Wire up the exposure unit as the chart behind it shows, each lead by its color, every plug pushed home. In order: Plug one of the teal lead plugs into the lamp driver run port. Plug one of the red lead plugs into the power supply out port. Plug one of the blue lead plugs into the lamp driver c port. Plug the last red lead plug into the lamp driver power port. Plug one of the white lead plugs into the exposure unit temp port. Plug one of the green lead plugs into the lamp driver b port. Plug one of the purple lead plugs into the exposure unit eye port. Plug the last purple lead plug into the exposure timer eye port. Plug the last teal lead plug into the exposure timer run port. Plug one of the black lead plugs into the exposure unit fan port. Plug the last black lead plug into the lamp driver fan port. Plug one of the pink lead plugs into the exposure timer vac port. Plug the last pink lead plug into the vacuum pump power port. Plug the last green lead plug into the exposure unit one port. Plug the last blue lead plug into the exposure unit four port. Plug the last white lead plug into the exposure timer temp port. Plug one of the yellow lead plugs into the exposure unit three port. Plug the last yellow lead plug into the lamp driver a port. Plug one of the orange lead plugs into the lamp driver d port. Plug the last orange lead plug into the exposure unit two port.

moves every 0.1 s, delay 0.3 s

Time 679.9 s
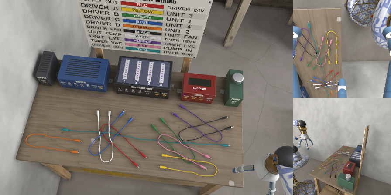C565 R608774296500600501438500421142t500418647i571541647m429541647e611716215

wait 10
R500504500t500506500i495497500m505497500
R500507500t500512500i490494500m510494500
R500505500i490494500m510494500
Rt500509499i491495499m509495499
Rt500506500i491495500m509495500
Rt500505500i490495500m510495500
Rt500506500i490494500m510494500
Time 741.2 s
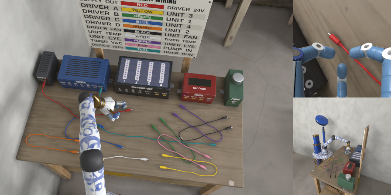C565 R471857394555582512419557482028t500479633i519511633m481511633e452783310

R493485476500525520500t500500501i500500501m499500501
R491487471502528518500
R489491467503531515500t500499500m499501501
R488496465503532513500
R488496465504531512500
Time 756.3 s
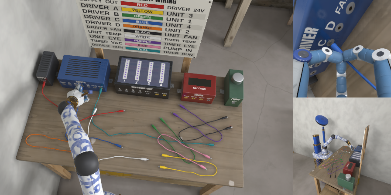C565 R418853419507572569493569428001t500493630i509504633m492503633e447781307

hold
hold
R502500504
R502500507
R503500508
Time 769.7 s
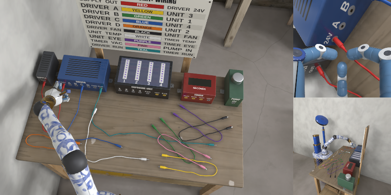C565 R393844415508570571492572431019t500482632i515509632m485509633e435782306

hold
R500499500
hold
hold
R499500500
hold
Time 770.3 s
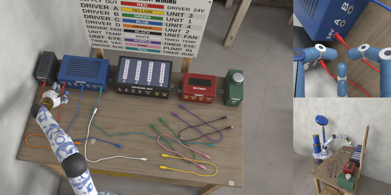C565 R392842413508570571492571430020t500482632i516509632m485509633e435782306

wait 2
R512504493497502500500t500496500i503502500m497502500
R525509486494504501500
R537511479492506501500
R545512474491508501500
R551508470492509502500
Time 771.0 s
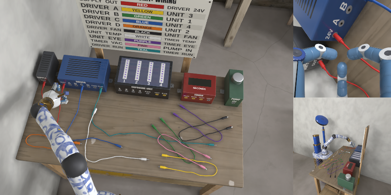C565 R397844410509573568490568428024t500479632i517510632m483510633e438780304

R554505468493509501500
R554506469495509500500
R548510472497509500500
R533518480498506500500
R517524490498504500500
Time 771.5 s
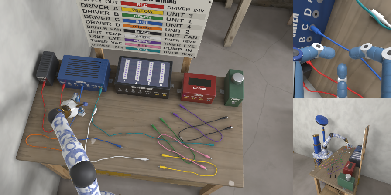C565 R425849394517581557476559423027t500478632i519511632m482511633e449770291

R507517496
hold
hold
hold
R502503507500499500500
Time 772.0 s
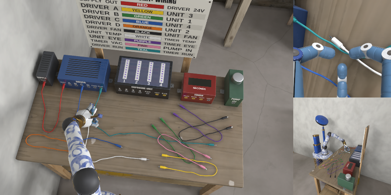C565 R434857388520582554471557423027t500478632i519511632m482511633e451768288

R504506513500497500500
R504509514500497500500
R504510511500498500500
R503510508
R502509504t500503500i498499500m502498500
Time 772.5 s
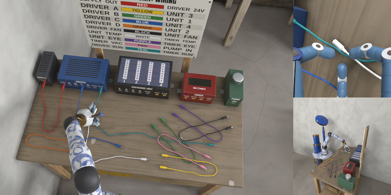C565 R435859391519582554473557422027t500478632i519511632m482511633e451770292

R500506501t500505500i496498500m504497500
Rt500505500
R500501500t500504500i496498500m505498500
R500502500t500504500i496498500m505498500
Ri496498500m505498500
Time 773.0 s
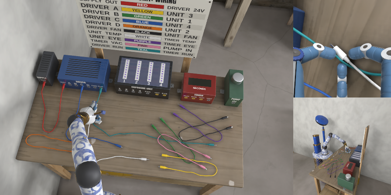C565 R436863394519582554474557422022t500481632i517510632m484509633e451772295

Rt500504500i496498500m505498500
Rt500504500i500501500m505498500
Rt500499500m505497499
Rm506497499
Rm506497499
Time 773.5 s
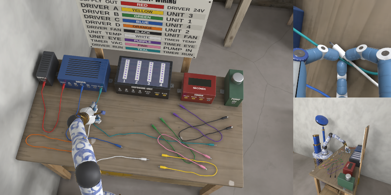C565 R436864394519582554474557422012t500486633i513507633m488506633e451772295

R501499500m506497499
R501496500t500501500i499501500m502499499
R500492500t500503499i495498498m504498496
R500490501t500504498i494497497m505498495
R500489501i495498497m504498496
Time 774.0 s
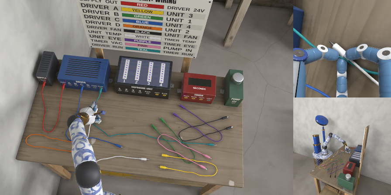C565 R436863394519582554474557422010t500485633i515508633m493503634e451772295

R500487500m503498498
R500485500
R500485500
R500490500
hold
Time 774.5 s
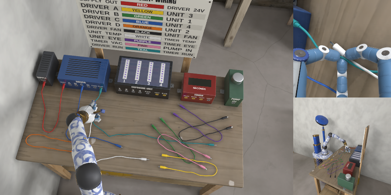C565 R436856394519582554474557422007t500488632i514506633m494503632e452770293

hold
hold
R506502500498503501500t500502499i494498497m504498498
R511503500495508502500m505498497
R512502500491515504500
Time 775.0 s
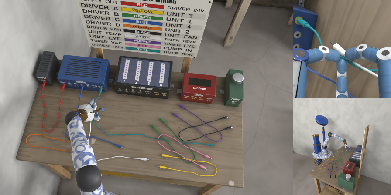C565 R436854394519582554474557422007t500488632i514506633m494503632e452770292

R509502500488522506500t500502499m505498497
R509503501489528506500t500503498i492497495m506497496
R509504501493531505500t500504498i491497495m507497496
R509504500498532502500i490496494m508496495
R510505500501533497500t500505497i489496493m509496494
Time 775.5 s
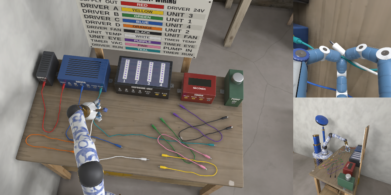C565 R442855393524590536449543426006t500489631i514506633m494502632e453775300

R509506500503532492500t500506496i487495491m510495492
R508506500505529488500t500507496m511495492
R508508499504523487500
R508511499503517488500m511494492
R506512500502510492500i486495491
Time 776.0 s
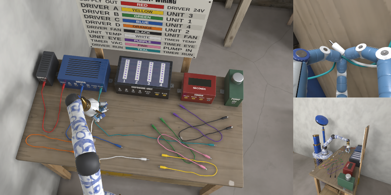C565 R447858393543589516417545469005t500489631i514505633m495502632e444783310

R504511499
R502507499t500502497i490497493m505497495
Rt500494500i498502497m495503499
Rt500489501i504505499m487508501
Rt500489502i506506500m487509502
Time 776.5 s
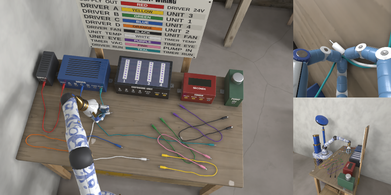C565 R450863393557582508419558489005t500490632i514505634m495503632e440789314

Ri507505501m488509502
Ri505504501m493504501
hold
Ri502503501m497502501
Rm498502501
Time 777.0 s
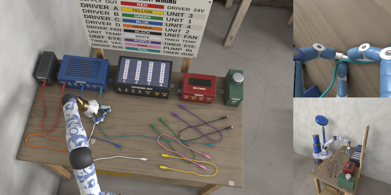C565 R451863392557582508419558489026t500478633i518510632m482510632e440788314

Rm499502501
hold
R500500500
R499495500m500502501
R497490500
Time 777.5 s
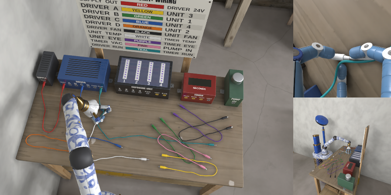C565 R451863392557582508419558489029t500478633i519511632m480511632e440788314

R492487499i499499500m501499500
R487487498
R486491498
R487495498i499499500
R492498499
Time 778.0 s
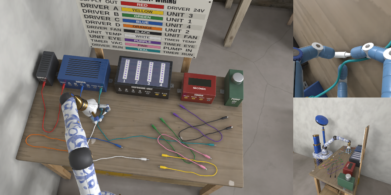C565 R448859392557582508419558489030t500478633i520512633m480512633e439788313

hold
hold
hold
hold
hold
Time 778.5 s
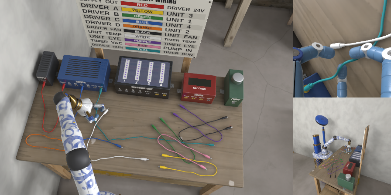C565 R444857391557582508419558489029t500478633i519511633m481511633e437788313

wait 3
R495499499499500506500t500498500i502501500m499501500
R491499498498500511500
R488498498498500516500
R485498498497500519500
R487498498497500517500
R490498499498500513500
R494499499499500508500
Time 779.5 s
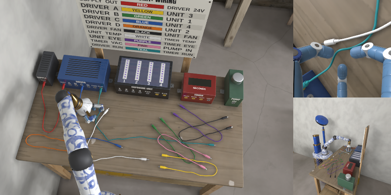C565 R438857390538592505408538487032t500476633i521512633m480512633e442786312

hold
hold
hold
hold
hold
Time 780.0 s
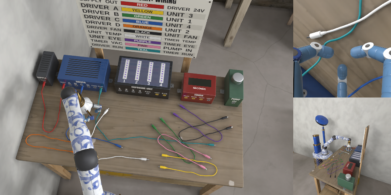C565 R435857390526597504404526487032t500476633i521512633m480512633e445785312

hold
R501500500
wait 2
R500500499
hold
R501499500499503501500t500502499i498499499m502498499
R504498500498510504500t500505498i495497497m505496497
R506498500498518507500t500502500i498499499m502499499
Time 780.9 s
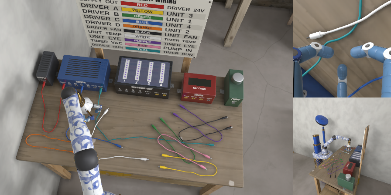C565 R435857390526597504404526487032t500476633i521512633m480512633e445785312

R506499499498524509500t500504499i495497498m505497498
R505500500499529509500t500499501i501500501m499501501
R505499500500532508500
R504499499501533507500
R504498499503533506500
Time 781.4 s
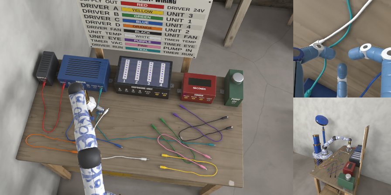C565 R437856389512599494403513522022t500480632i517510631m484509631e449788315

R504498499503533504500
R503499499503533503500
R503499499503533501500
R503498499502534500500
R503499499501534500500
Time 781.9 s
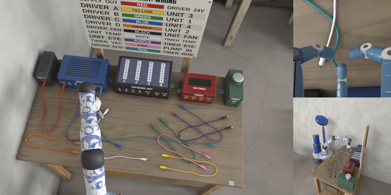C565 R439856389498600497440502580027t500478632i518510632m482511632e452785312

R504499499501533500500
R503499499501533500500
R503499499501533500500
R504499499501534501500
R503499499502534502500
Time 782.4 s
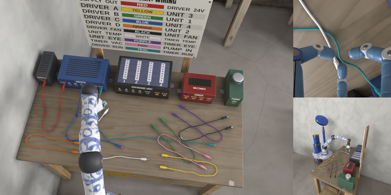C565 R440855389497600500495500600027t500478632i519510632m482511632e450782309

R503499499503533502500
R503498499504533503500
R503499498506533503500
R503499498508532502500
R503499498510531502500
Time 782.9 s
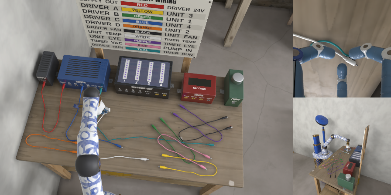C565 R442855388495600507556497583027t500478632i519510632m482511632e448778304

R502499498512531501500
R502500497514531498500
R501500497516530496500
R501500498517528494500
R501500498517526491500e477497484
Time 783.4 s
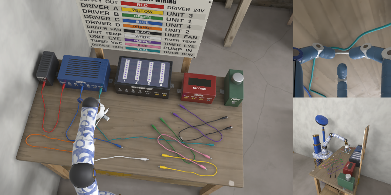C565 R444855388506595531595485528027t500478632i519510632m482511632e444771293

R502502498514521491500
R504507498510514493500
R505508499506508495500
hold
hold
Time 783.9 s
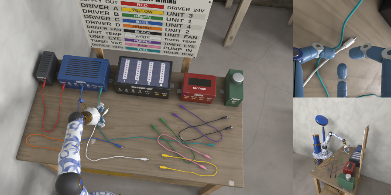C565 R446856387530583546595473486027t500478632i519510632m482511632e433770285

hold
R500500500
R504501504500504500500
R509503512500510500500
R514506519500516500500
R517509523500519500500
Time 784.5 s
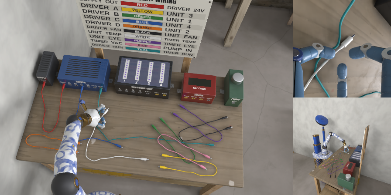C565 R447857388534582546594472481027t500478632i519510632m482511632e431771286

R514512519500516500500
R508513510500508499500
R503510503t500505500i496498500m504498500
R501505501
R501503500500500500500m504498500
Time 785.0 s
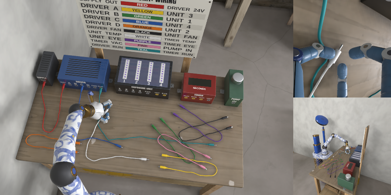C565 R454862397545582535586471457027t500478632i519510632m482511632e425781300

Rt500503501i496498500m504497500
Rt500503501i496498500m504497500
Rm504497500
Rt500499500i496498500m499500500
Ri496498500
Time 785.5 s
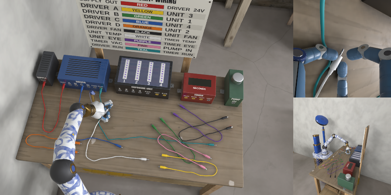C565 R454864397545582535585472456016t500484632i514508632m487508632e425781300

Ri496498500
Rt500499501i496498500
Ri496498500
Ri496497500
Ri496497500
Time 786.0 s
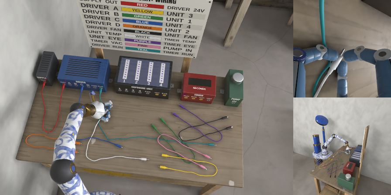C565 R454864397545582535585472456012t500484632i509505632m487508632e425781300

R501502500t500501500i499499499m501499499
Rt500503499i497498497m504498498
Rt500504498i496498496m505497497
hold
Rt500504498i495497496m504497497
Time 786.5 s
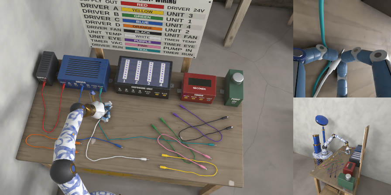C565 R454864397545582535585472456009t500484632i506504632m487507632e425781300

Rt500505498i495496496m505497497
Rm505496497
R502499499
R504493499
R508492498t500506497i494496496m505496496
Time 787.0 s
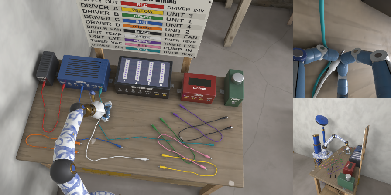C565 R454864397545582535585472456006t500485632i504503631m490507631e425782300

R513495496t500505498i497497498m503497498
R514501496
R510507498i497498498
R505508499t500504497i499499499m502497498
Rt500500499i505503501m498500500
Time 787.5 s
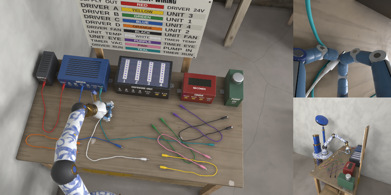C565 R459862396545582535585471456005t500485633i503502631m490507631e427780299

R501502499t500495500i513507502m493503501
Rt500493501i515508502m492503501
Rt500493501m493503501
Rt500494501
Rt500494501m497501500
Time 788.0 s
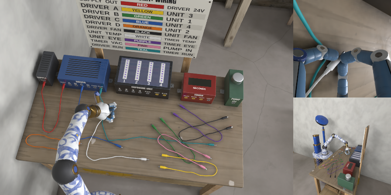C565 R461864396545582535585472456013t500483632i510506632m487508632e428780299

Ri501501500
Rt500495502
R499502500m498501501
Rt500495503
hold
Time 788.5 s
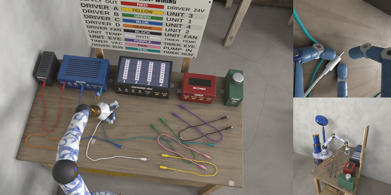C565 R461863396545582535585472456026t500479631i519511633m482511632e428780299

R497500497t500495503
R493495492t500495503
R489491487m500499500
R488490483t500499502m501499500
R489491483t500502500
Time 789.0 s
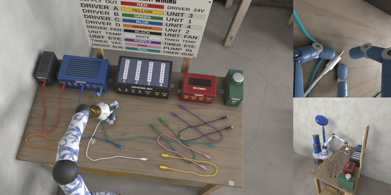C565 R460862394545582535585472456030t500475633i519511633m480511633e427779298

R489492484t500504499
R491495488t500504498
hold
R500499499
hold
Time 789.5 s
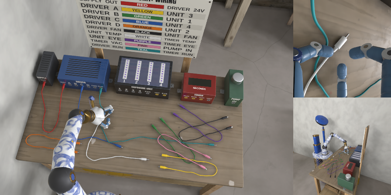C565 R454858386545582535585472457029t500476634i519511633m481511633e427774289

hold
R503503505500496500500
R505506511500491500500
R506507512500490500500
R505508510500491500500
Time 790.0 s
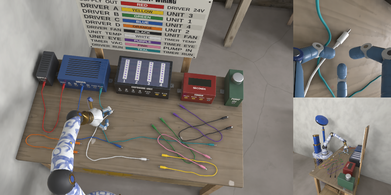C565 R454858386545582535586471457027t500478633i519511633m481510633e427774290

R504509506
R502509503t500502500i498499500m503499500
R500506501t500505500i496497500m505498500
R500503500
R501503500t500504500i496497500m505497500
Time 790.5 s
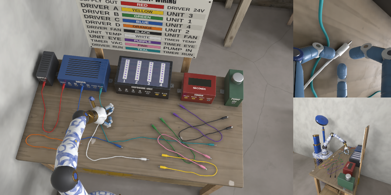C565 R456863391540582541591471469027t500479633i518511633m482510633e429775293

R501503500t500504500i496498500m505497500
R501503500500500500500i496498500
Rt500504501i495498500m505497500
Rt500504501i495498500m505497500
Ri495497500m505497500
